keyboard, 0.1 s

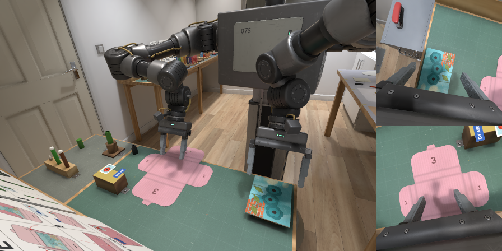R -91 399 555, -18 91 -38, -90 0 43, 70. L 193 356 370, -19 91 -38, -89 0 45, 110. Camera 1265, -4 46 89, 100 8 0

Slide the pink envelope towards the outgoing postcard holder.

R> f14 w1 L> d1 f6
